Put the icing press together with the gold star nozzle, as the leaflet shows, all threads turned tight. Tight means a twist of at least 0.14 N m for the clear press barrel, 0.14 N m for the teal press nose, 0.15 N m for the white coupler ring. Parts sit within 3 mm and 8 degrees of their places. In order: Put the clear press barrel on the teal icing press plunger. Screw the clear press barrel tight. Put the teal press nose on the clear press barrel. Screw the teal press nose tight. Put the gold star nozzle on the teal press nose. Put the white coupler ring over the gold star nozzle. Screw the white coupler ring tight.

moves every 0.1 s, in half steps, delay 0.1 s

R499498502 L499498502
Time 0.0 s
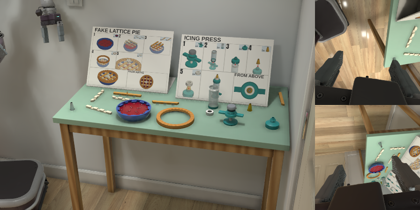C528 R341652634548587507504490599094e280562675 L371668732507595470586479453094e315567755

R499494502 L499494502
R498480499e500482500 L498480499e500482500
R498464499e501464498 L498464499e500464500
R497452501e499456502 L497454501e500456500
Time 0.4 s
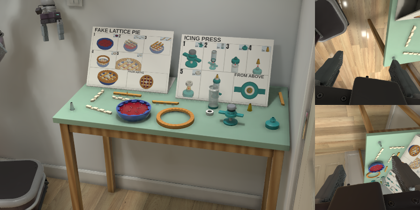C528 R341649634548587507504490599094e280560675 L371664732507595470586479453094e314565755

R499448502e496458507 L499448502e495456502
R500452500e498460504 L499452502e496458500
R499460502e501460498 L500460500e500460500
R499466502e503460495 L500466500e505462498
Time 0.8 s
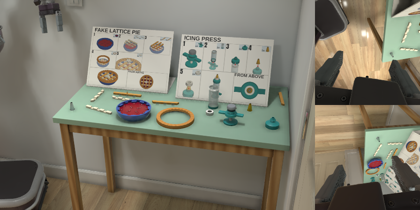C528 R341638634548587507504490599094e280551676 L371654732507595470586479453094e314555755

R500478500e507464492 L500476500e507468499
hold
L497500501
hold
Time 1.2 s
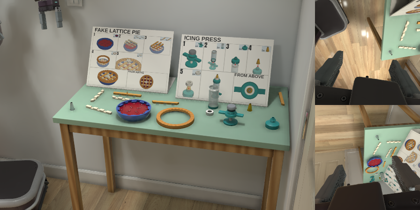C528 R342635634548587507504490599094e281544675 L371650732507595470586479453094e315549755

hold
hold
B500499500
B501495501
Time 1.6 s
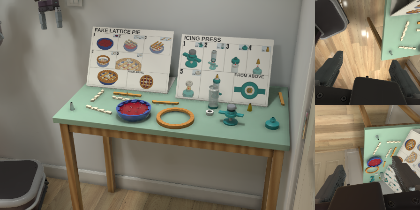C528 R341635634548587507504490599094e280544675 L371650732507595470586479453094e315549755

B502490503
B502484504
B503479506
R498500495 B505473507
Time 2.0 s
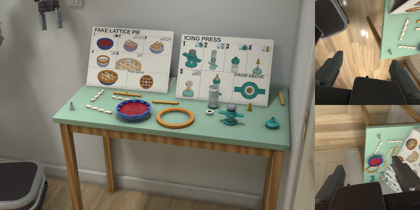C528 R343634630548587507503490599094e281544671 L372650728507595470586479454094e315549752

B506468508
B506463510
B507458511
B508454512
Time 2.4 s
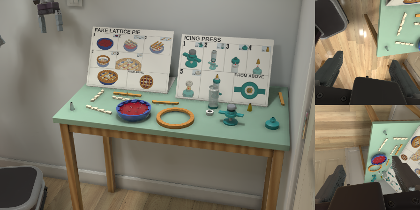C528 R348635619548587508501490600094e286544658 L374650718508595470587479456094e317549739

B508450513
B509445515
B510442516
B511439516
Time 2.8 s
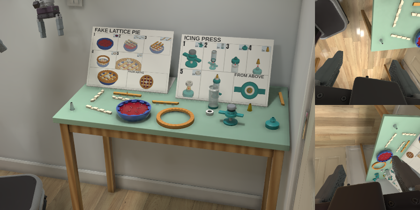C528 R358634598547587511496490599094e293544637 L379650698509595471589479460094e321549719

B511436517
B512433518
B512431518
B512430518
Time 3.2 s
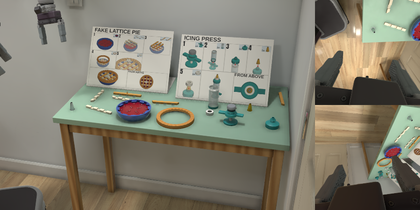C528 R370635574547587513491490599094e303544610 L387650675511595471591479465094e327549694

B512429519
B512429519
B513428519
B513428519
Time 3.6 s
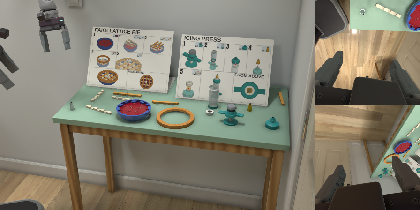C528 R385635549546587516485490598094e316544581 L396650651512595472593479470094e335549667

B513429519
B512430518
B512432518
B512434518
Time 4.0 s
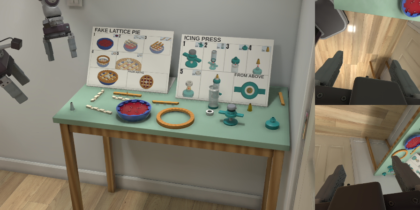C528 R402635525545587518480490597094e331544553 L407650627514595473595479476094e345549639

B511436517
B510439516
B510442515
B509445514
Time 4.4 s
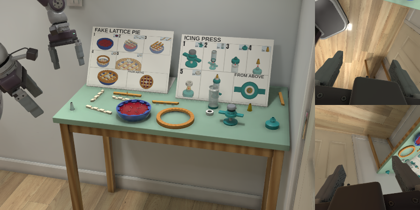C528 R418635504544587521475490596094e346544529 L417650607515595474596479480094e356549616

B508449513
B508454512
B507459511
B506463510
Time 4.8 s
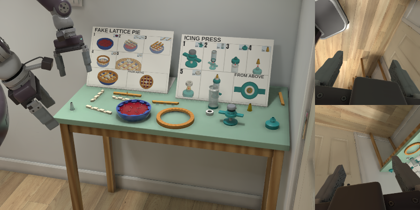C528 R431635489543587523471490595094e358544509 L427650591516595475597479484094e365549597

B506468509
B505473507
B503479506
B502485504
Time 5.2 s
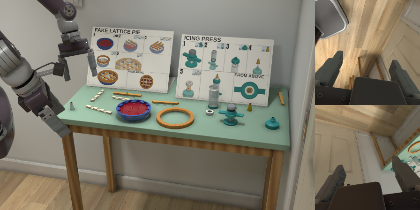C528 R440635480542587524469490594094e367544498 L433650582517595475597479487094e371549585

B502490503
hold
B503498501
B509498504
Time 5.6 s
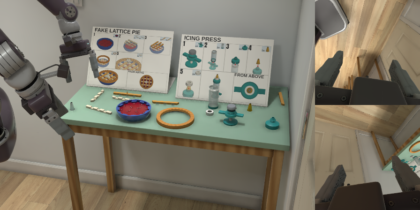C528 R442635478542587524468490594094e370544494 L434650580517595475597479487094e373549581

B518496508
B526494511
B533492514
B540491517
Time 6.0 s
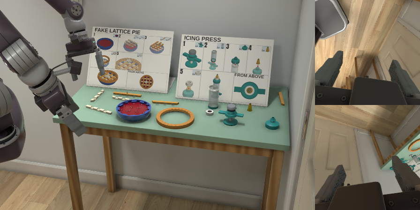C528 R449634481542587525466490593094e378544496 L439650583518595475597479489094e379549583

B547490520
B552489523
B557488525
B562487527
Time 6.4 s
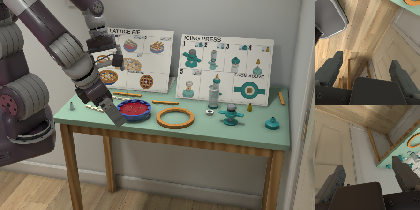C528 R472635492540587527460490591094e399544502 L456650593519595477598479495094e395549589

B565486528
B567486529
B568486530
B568485530
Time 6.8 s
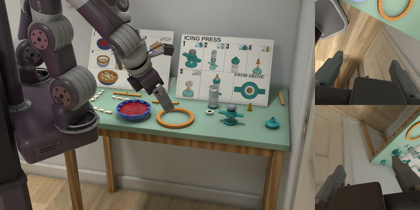C528 R507635511537587531452490587094e429544513 L481650611521595478598479505094e418549600

B567485529
B566486529
B563487528
B559488526
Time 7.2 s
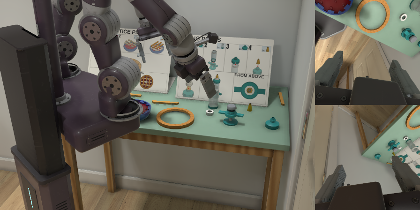C528 R537635532534587534444490582094e460544527 L502650629523595480597479514094e440549612

B555488524
B550489521
B544490519
B536492516
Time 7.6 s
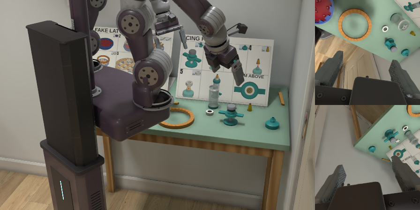C528 R559635551532588536438490578094e483544541 L517650645524595482596479520094e457549624

B529494513
B522495509
B514496506
hold
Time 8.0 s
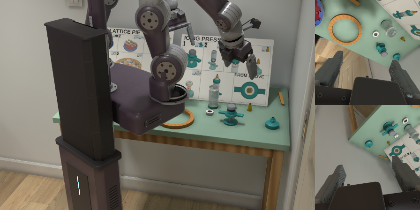C528 R569635561531588538436490576094e496544550 L524650653525595483595479524094e467549632

hold
hold
hold
hold
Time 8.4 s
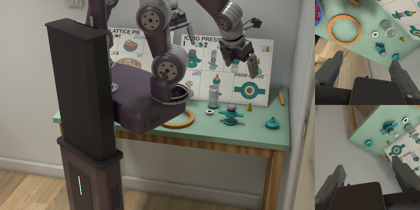C528 R570635561531587538435490576094e497544550 L525650653525595483595479524094e468549632

hold
hold
hold
hold
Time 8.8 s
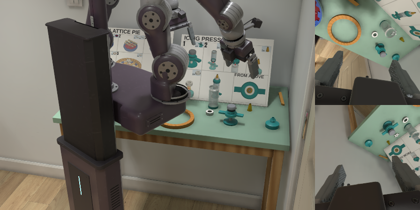C528 R570635562530587538435490576094e497544550 L525650654525595483595479524094e468549632

R498510520496482498500 L490508501506498497500
R498522545493462496476 L484518505515496497500
R495536571486436492500 L480522507528494499500
R494546590482414488500 L477522508536492501500
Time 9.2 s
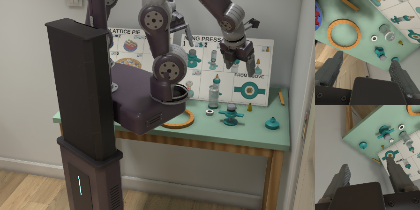C528 R570638568524589539421494562070e501544548 L523653655527596491594476524094e467549631

R492550601478402481500 L476524510535492499500
R491550603478396474500 L476524510529492493500
R490550602477396467500 L477524505519494490500
R490550602479396463500 L478522502510498490500
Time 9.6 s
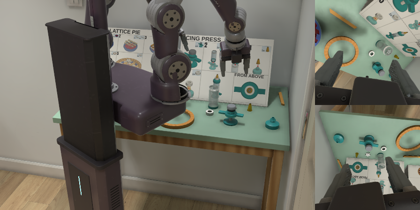C528 R569650590510593535401514491070e518545550 L518659656529594516592468523094e465548627

R490548604480396462500 L486512501506500494500e496504500
R491546603480396462500 Le496502498
R490546604479394463500
R490548609479394468500
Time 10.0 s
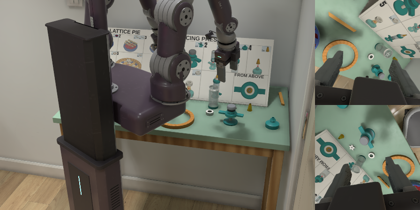C528 R567660610513595527436529429070e529550566 L515661656532593519591464522094e465548627

R486552611479396477500 L498500499
R483554609475396486500
R482558607470400497500
R482562602468406505500
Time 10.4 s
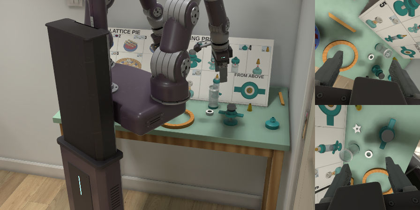C528 R564672634511598519512517402070e535561587 L515661657532593519591464522094e465548627

R484566594475416509500
R487568582482430508500
R490566552491456504500
R496556520499480502500
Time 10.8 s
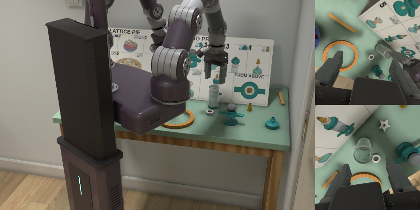C528 R561688656500600499570499429070e539582608 L515661657532593519591464522094e465548627

R498532504503492499500
hold
hold
hold
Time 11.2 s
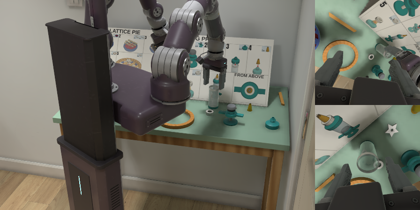C528 R561694657500600499574499433070e540589612 L515661656532593519591464522094e465548626

hold
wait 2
R499496497 L500498496
hold
R499498497 L499498497
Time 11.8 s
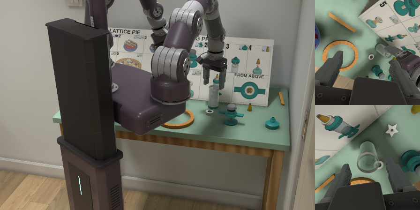C528 R561694657500600500574500433070e540588612 L515661656532593519591464522094e465548626

hold
hold
R501508498
R501520498
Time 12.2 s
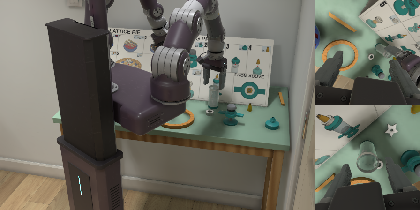C528 R561694657500600500574500433070e540588612 L515661656532593519591464522094e465548626

R501528498502500501500
R501532498
R501526498
R498518499500500500470
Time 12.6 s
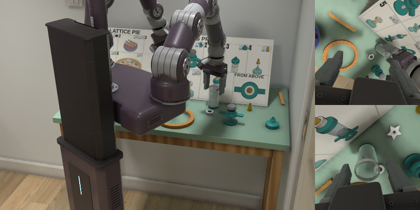C528 R561700657500600500574500433070e541593614 L515661656532593519591464522094e465548626

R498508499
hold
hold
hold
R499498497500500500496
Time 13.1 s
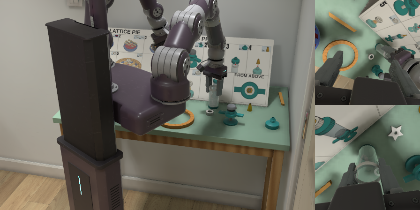C528 R561702657500600500574500433044e541595614 L515661656532593519591464522094e465548626

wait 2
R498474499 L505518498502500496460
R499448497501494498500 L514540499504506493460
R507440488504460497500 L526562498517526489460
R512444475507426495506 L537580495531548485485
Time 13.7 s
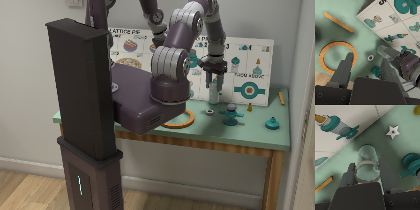C528 R561695657501600501578500437045e540590613 L518667657536591520590460517045e469550629

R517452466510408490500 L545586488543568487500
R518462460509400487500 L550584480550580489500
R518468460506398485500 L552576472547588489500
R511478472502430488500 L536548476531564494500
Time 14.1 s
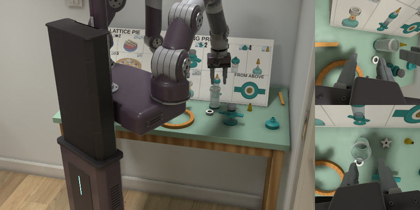C528 R565686649505599510600494503040e540578605 L528686654555580523580458457040e490567638

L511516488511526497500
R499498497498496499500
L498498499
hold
